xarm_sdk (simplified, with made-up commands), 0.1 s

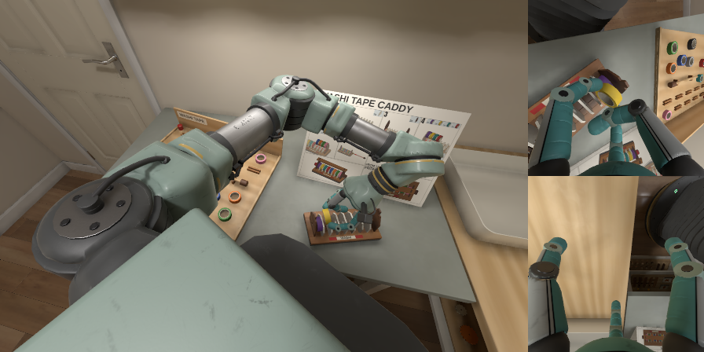R 303 -469 151, 0 0 -100, 0 100 0, 142, tips 0 -82 147, 71 41 147, -71 41 147. L 385 95 104, -40 39 -83, -60 57 56, 43, tips 0 -28 102, 28 -15 148, -26 -14 147. Base. Head 42 52. Camera 82 48 594, 46 41 -78, 66 -75 0
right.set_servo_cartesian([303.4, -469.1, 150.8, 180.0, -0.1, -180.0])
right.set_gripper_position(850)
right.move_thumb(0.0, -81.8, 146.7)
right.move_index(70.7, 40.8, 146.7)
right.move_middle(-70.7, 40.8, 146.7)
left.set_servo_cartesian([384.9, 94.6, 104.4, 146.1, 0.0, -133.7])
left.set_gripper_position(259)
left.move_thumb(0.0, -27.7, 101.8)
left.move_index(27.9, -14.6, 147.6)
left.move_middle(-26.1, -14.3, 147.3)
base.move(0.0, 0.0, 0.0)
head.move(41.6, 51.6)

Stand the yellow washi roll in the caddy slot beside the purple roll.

right.set_servo_cartesian([303.4, -469.6, 150.6, 180.0, -0.1, -180.0])
left.set_servo_cartesian([384.4, 93.5, 102.6, 146.0, 0.0, -133.7])
left.set_gripper_position(170)
left.move_thumb(0.0, -27.7, 101.7)
left.move_index(23.5, -13.7, 146.5)
left.move_middle(-21.8, -13.6, 146.4)
head.move(41.5, 51.5)
